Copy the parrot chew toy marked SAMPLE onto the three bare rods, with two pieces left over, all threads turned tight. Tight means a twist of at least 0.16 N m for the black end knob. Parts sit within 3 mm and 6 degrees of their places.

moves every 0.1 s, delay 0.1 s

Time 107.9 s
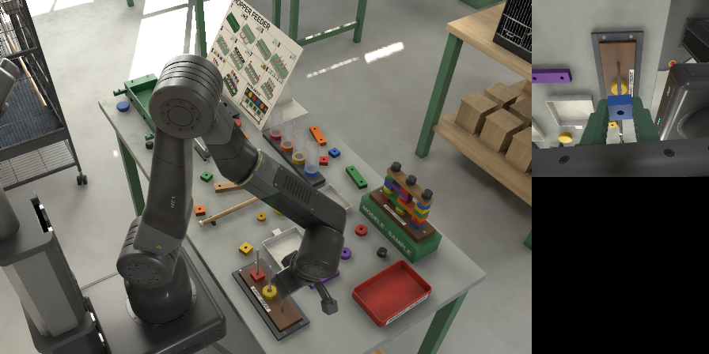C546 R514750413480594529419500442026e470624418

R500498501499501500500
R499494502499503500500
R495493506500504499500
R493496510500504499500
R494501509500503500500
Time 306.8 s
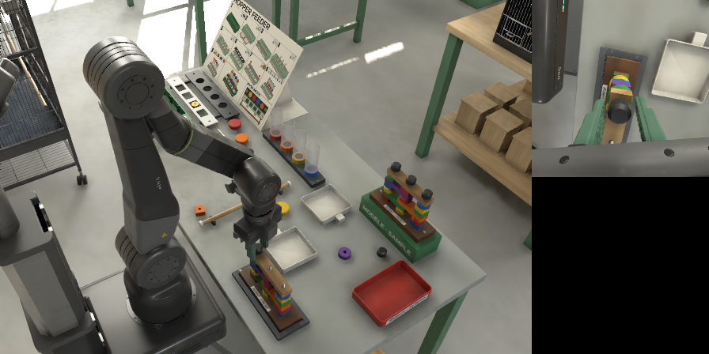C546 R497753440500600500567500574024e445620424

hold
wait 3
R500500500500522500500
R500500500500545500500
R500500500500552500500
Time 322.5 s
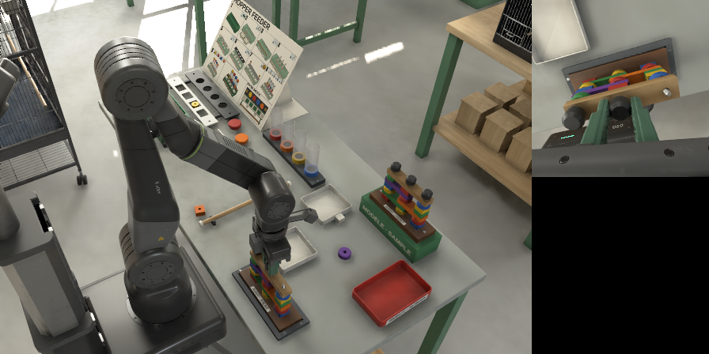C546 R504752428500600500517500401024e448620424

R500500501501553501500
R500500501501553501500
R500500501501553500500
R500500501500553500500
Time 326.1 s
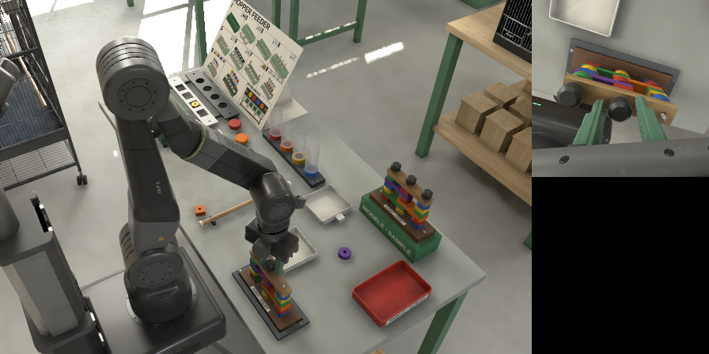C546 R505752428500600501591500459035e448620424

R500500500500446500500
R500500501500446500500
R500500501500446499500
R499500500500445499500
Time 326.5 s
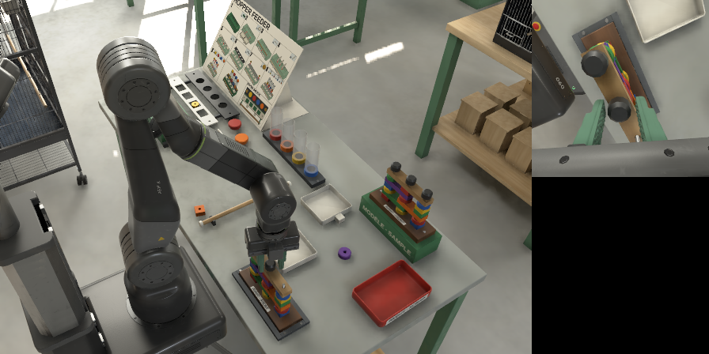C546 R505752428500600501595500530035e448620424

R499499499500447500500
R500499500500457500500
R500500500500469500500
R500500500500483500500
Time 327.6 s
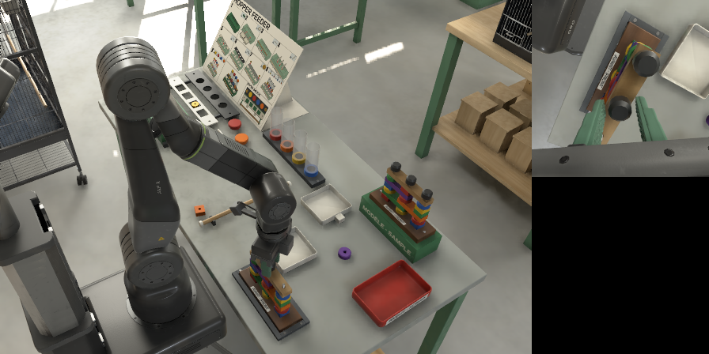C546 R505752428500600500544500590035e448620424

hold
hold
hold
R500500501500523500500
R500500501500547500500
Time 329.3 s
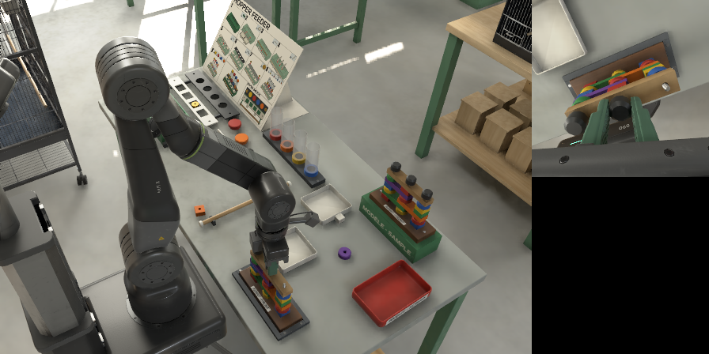C546 R504752428500600500505500400024e448620424

R500500500501555501500
R500500500501555501500
R500501500500554500500
R500501500500554500500
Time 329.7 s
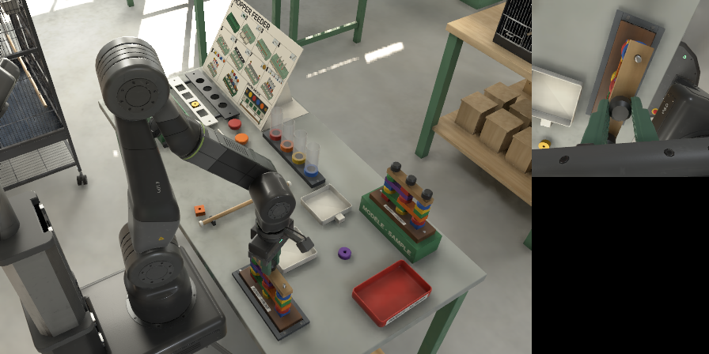C546 R504752428500600500436500423024e448620424

R500500500501555500500
R500500500501555500500
R500500500500554500500
R500500500500554500500
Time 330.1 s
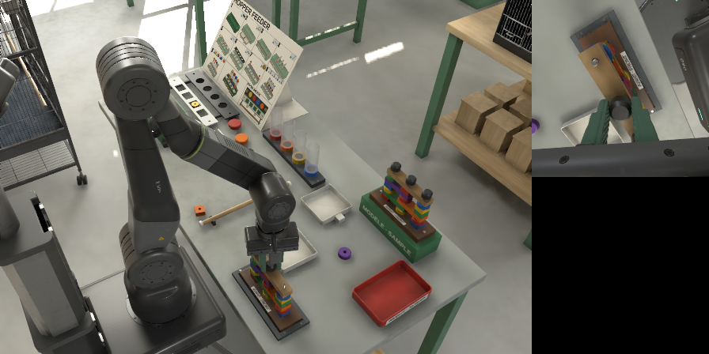C546 R505752428500600500400500506024e448620424

R499500500500555500500
R499500500500553500500
R499500500500543500500
R500500500500532500511
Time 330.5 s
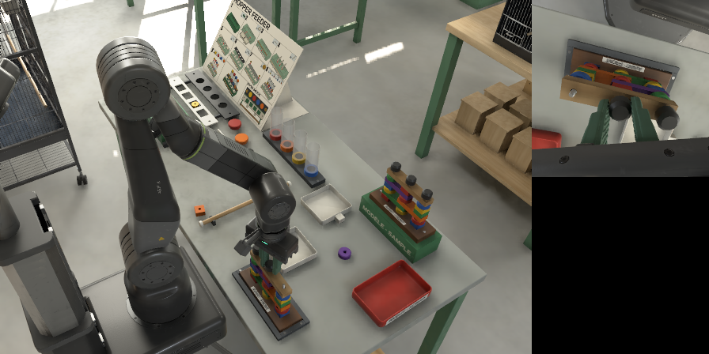C546 R505752428500600500427500569024e448620424

R499500501500517500500
R499500501500505500500
R500500500
R500500500500496500500
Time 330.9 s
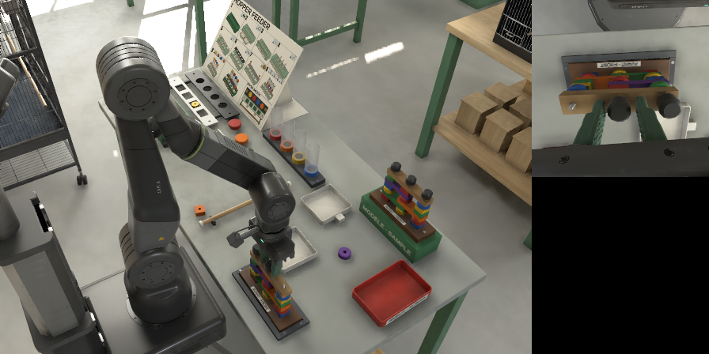C546 R504752428500600500444500583035e448620424

R500500500500477500500
R500500500500456500500
R500500500500447500500
R500500500500446500500
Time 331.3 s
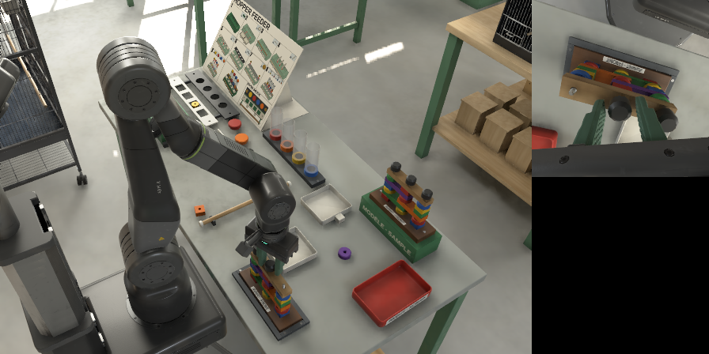C546 R505752428500600500409500541035e448620424

R500500500501446500500
R500500500501445500500
R500500500500445500500
R500499500500446500500
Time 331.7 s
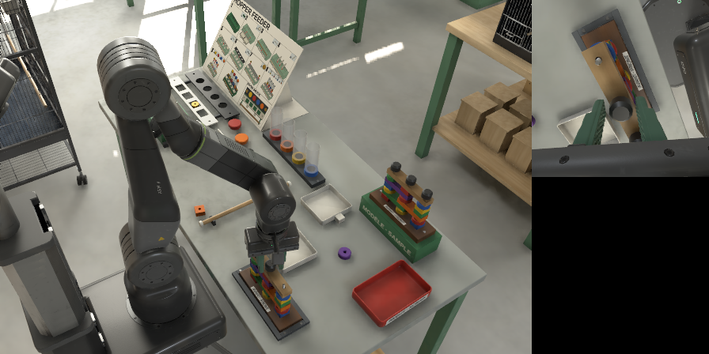C546 R505752428500600501409500459035e448620424

R499499500500446500500
R499500500500446499500
R500500500500445499500
R500500500500445500500
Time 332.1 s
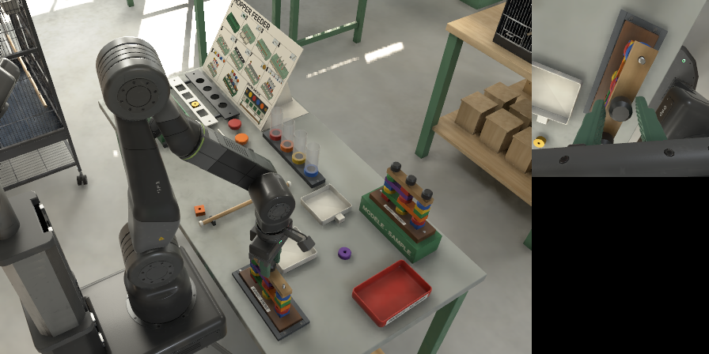C546 R504752428500600500469500405035e448620424

R500500501500446500500
R500500501500446500500
R500500500500446500500
R500500500500446500500
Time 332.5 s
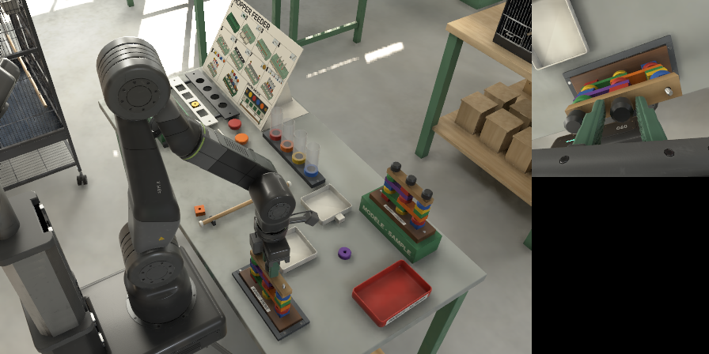C546 R505752428500600501549501413035e448620424

R500500500500445500500
R500500500500445500500
R500500500500446499500
R499499500500446499500
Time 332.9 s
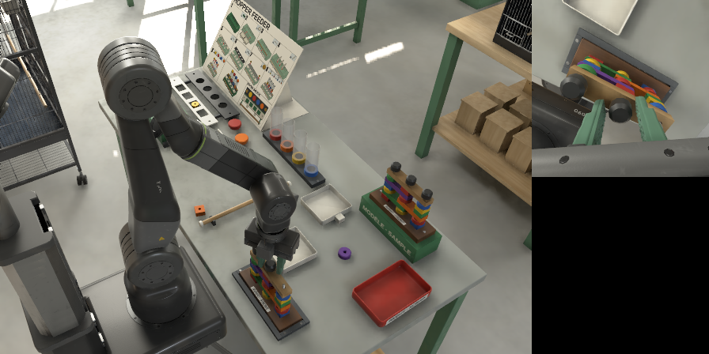C546 R505752428500600500595501469035e449620425

R499499500500446500500
R500500500500446500500
R500500500500445500500
R500500500500447500500
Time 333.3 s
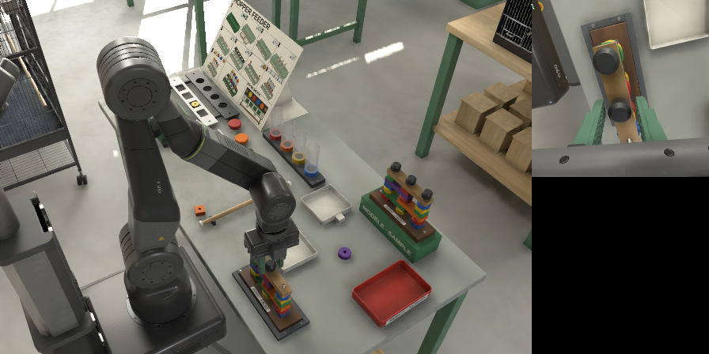C546 R505752428500600500587500549035e448620424

R500500500500457499500
R500500500500469499500
R499500500500483500500
hold
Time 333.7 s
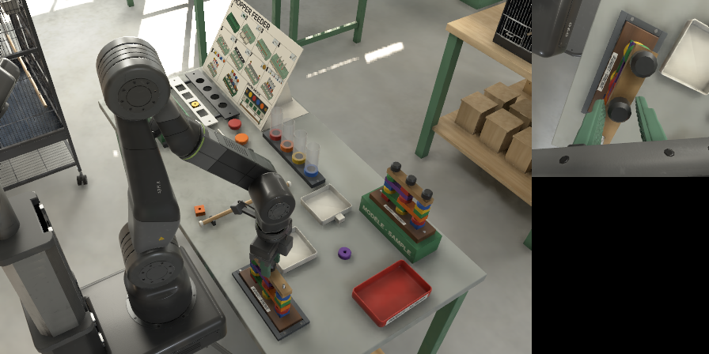C546 R504752428500600500544500590035e448620424

hold
R500499500500500500465
hold
R500500500
hold
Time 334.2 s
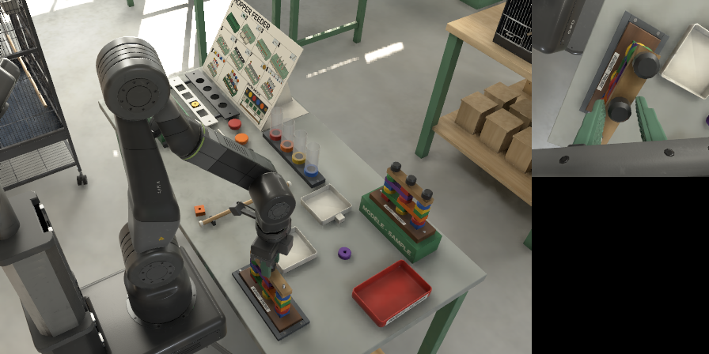C546 R504752428500600500544500590027e448620424

hold
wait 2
R500500500500523500500
R500500500500547500500
R500500500500554500500
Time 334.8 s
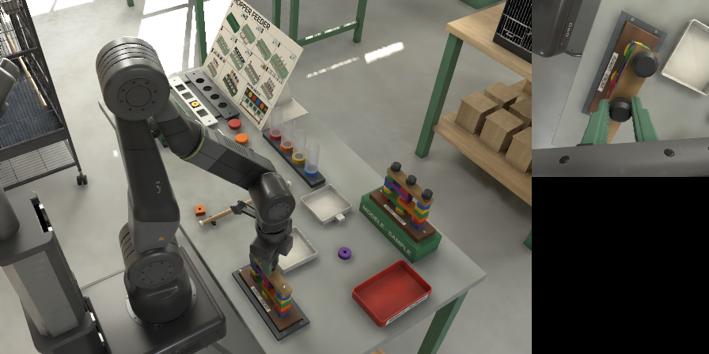C546 R504752428500600500564500577024e448620424

R500500500500554501500
R500500500500554501500
R500500500500554501500
R500500500500555501500
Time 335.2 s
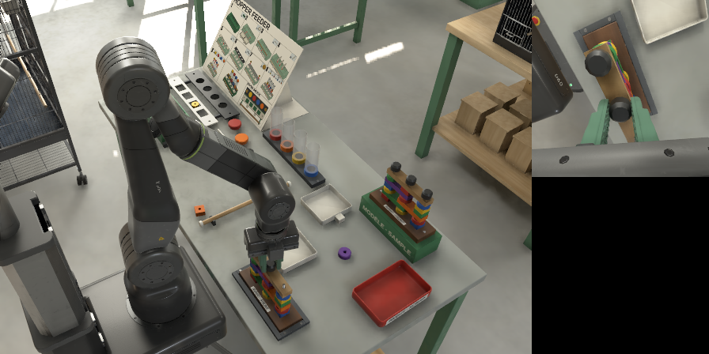C546 R504752428500600500600500504024e448620424

R500500500500555501500
R500501500500554500500
R499501501501554500500
R500500501501555501500
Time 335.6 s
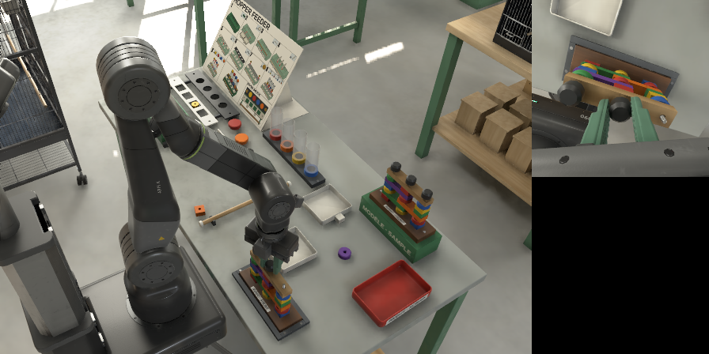C546 R505752428500600500570500429024e448620424

R500500501501555501500
R499501501501554500500
R499501501501554500500
R500501501501555501500
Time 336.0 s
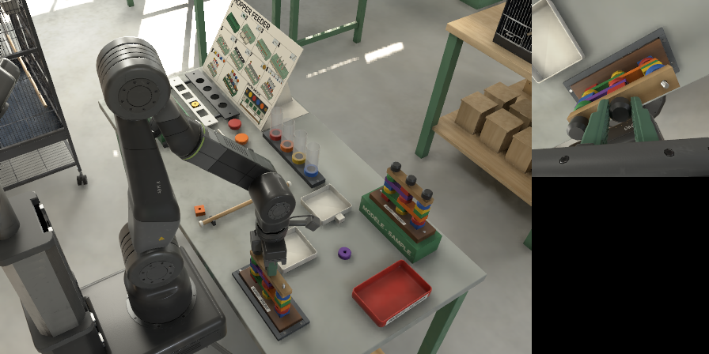C546 R505752428500600500494500400024e448620424

R500501501501555500500
R500501501501555500500
R500501501501555500500
R500501501501554500500
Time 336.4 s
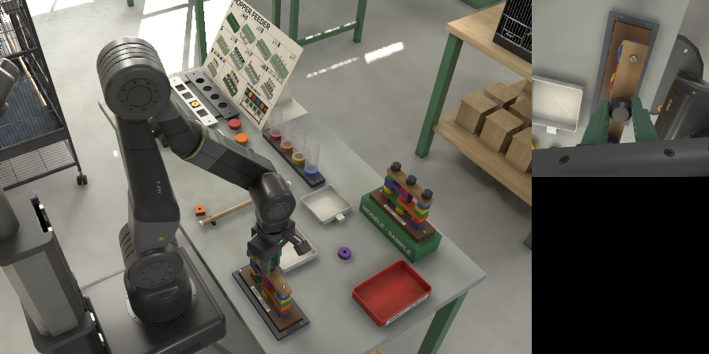C546 R505752428500600500422500438024e448620424

R500501501501554500500
R500501501500555500500
R500501501500555500500
R500501501500554500500
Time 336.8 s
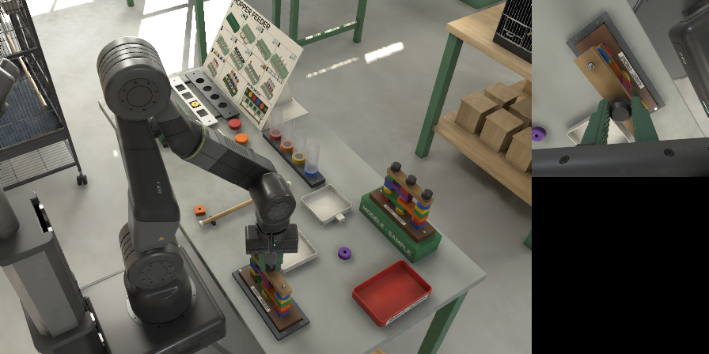C546 R504752428500600500401500516024e448620424

R500501501500553500500
R500501501500544500500
R500501501500532500511
R500501500500517500500
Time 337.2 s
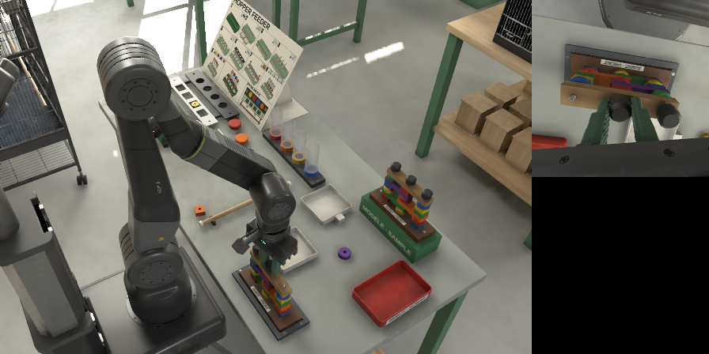C546 R504752428500600500436500577024e448620424

hold
hold
R500500501500496500500
R500499501500477499500
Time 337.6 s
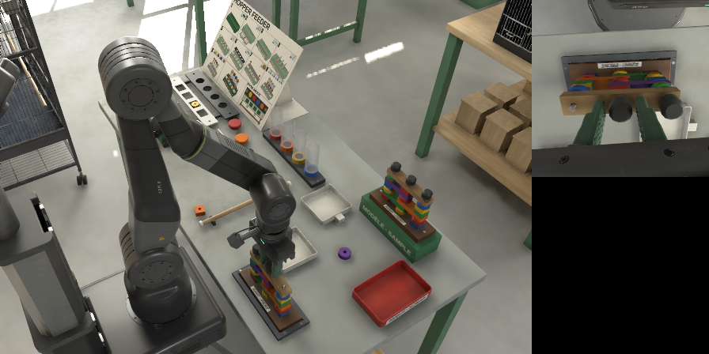C546 R504753428500600500443500582035e449620425

R500499500500456499500
R500500500500447500500
R500500500500446500500
R500500500500446500500
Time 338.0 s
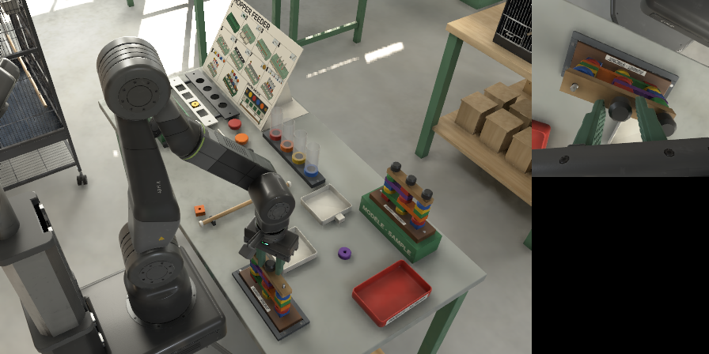C546 R505752428500600500405500531035e448620425

R499500500500446500500
R500500500500445500500
R500500500500445500500
R500500500500446500500
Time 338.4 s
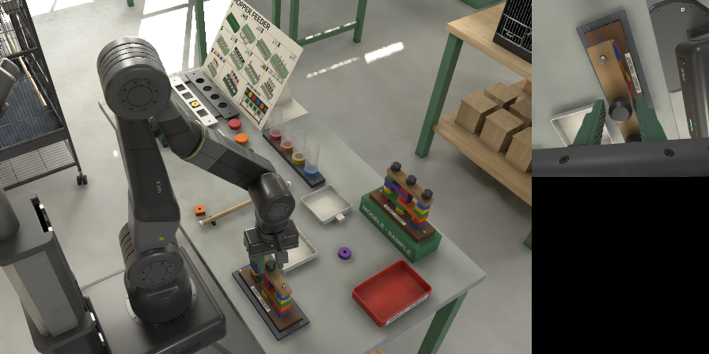C546 R505752428500600500413500450035e448620424

R500500500500446500500
R500500500500446500500
R500500500500446500500
R500499500500445500500
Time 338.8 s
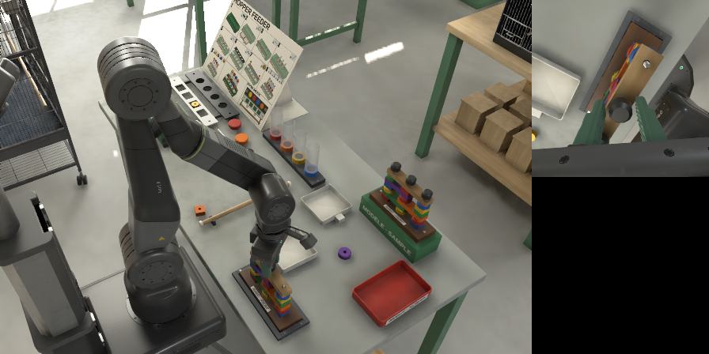C546 R505753428500600500468500405035e449620425

R500499500500445500500
R499500500500446500500
R499500500500446500500
R500500500500445500500
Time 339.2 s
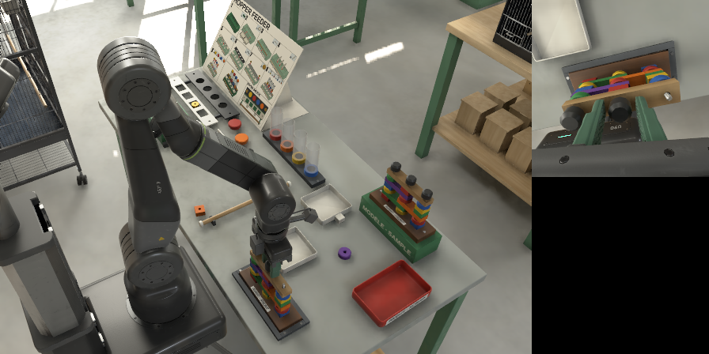C546 R505752428500600501549501413035e448620424

R500500500500445500500
R500500500500446499500
R500500500500446499500
R500500500500446500500
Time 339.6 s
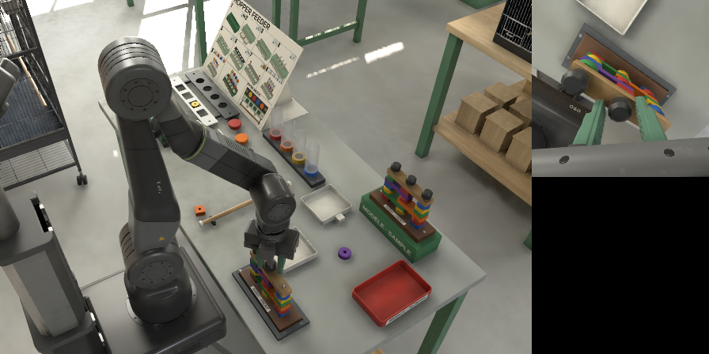C546 R505752428500600501599500489035e448620424

R500500501500446500500
R500500501500445500500
R499500500500447500500
R499500500500457499500
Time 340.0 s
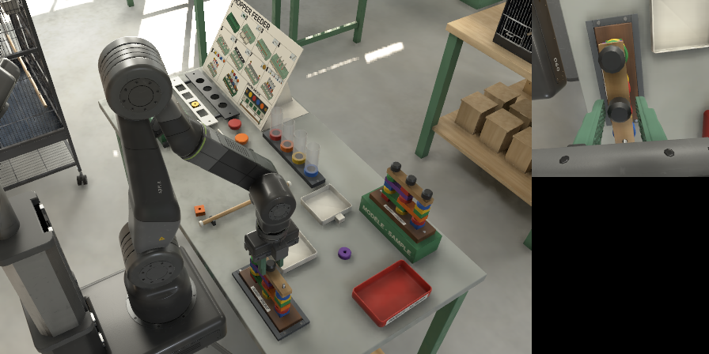C546 R505752428500600500575500566035e449620425

R500499500500469499500
R500499500500483500500
hold
hold
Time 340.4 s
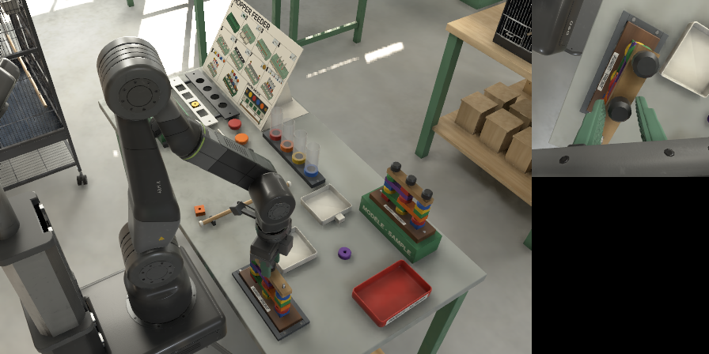C546 R504752428500600500544500590035e448620425

R500500500500500500465
hold
hold
hold
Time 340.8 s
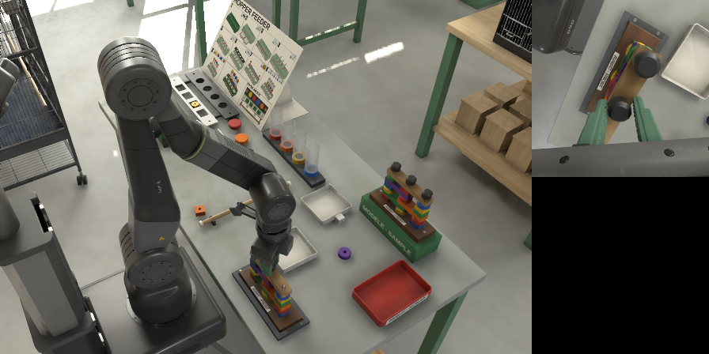C546 R505752428500600500544500590025e449620425

hold
hold
R500500500500523500500
R500500500500547500500
R500500500500554500500
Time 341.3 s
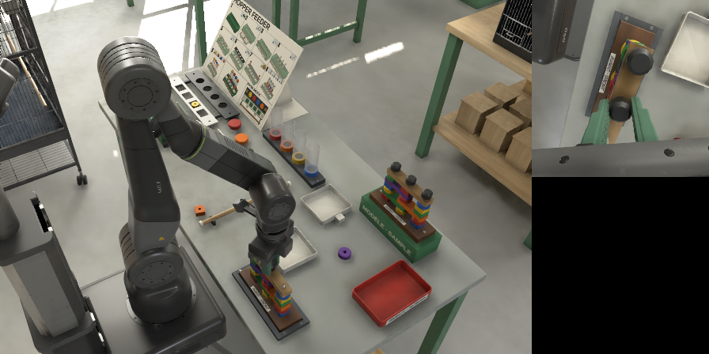C546 R505752428500600500564500577024e449620424

R500500500500554500500
R500500500500554501500
R500500500500554501500
R500500500500555500500
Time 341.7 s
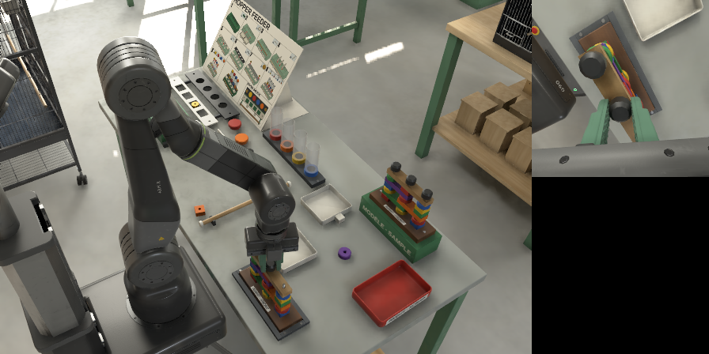C546 R505752428500600500600500494024e449620425

R500500500500555500500
R500500501501554501500
R500500501501554501500
R500500500500555500500
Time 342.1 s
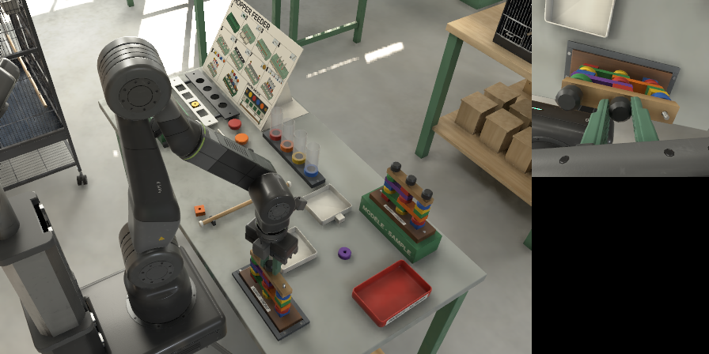C546 R505752428500600500562500422024e449620425

R500500500501555500500
R500500500501554500500
R500500501500554501500
R500500501501555501500
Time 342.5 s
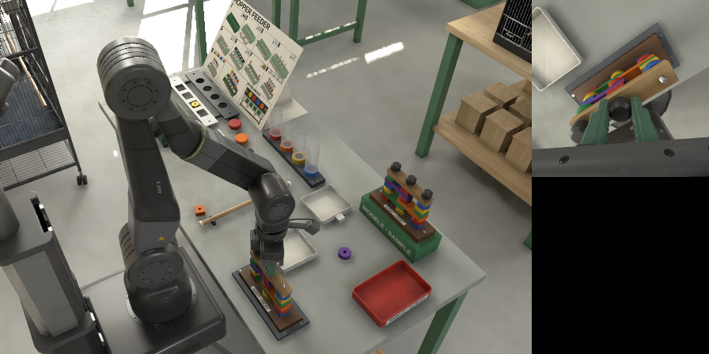C546 R504753428500600500494500400024e448620425

R500500500501555500500
R500500500501554500500
R500500500500554500500
R500500501500555500500
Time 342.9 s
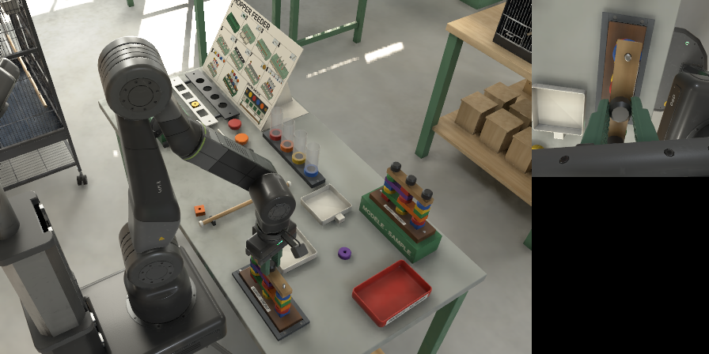C546 R505753428500600500416500446024e449620425

R500500501500555500500
R500500500500554500500
R500500500500554500500
R499500500500554500500
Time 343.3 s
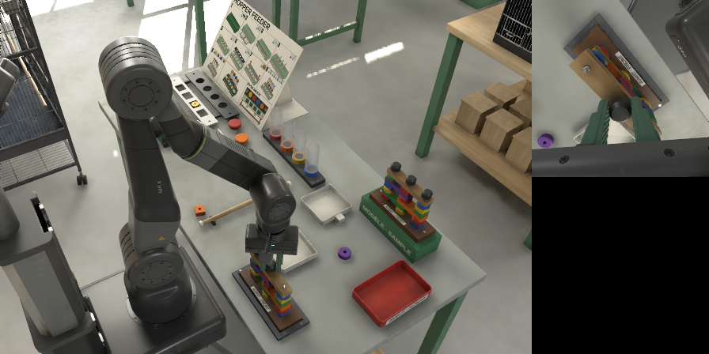C546 R505753428500600500401500516024e449620425

R499500500500553500500
R500500500500544500500
R500500501500532500511
R499500501500517500500
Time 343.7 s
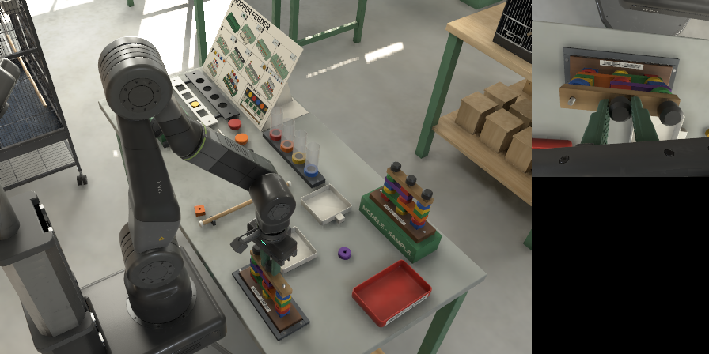C546 R505753428500600500440500580024e449620425

hold
R500500500
R500500500
hold
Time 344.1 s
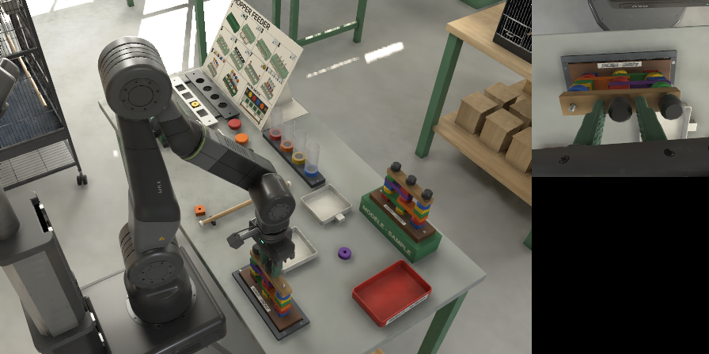C546 R505753428500600500444500583035e449620425

R500500500500496500500
R500500500500477500500
R500500500500457500500
R500500500500447500500
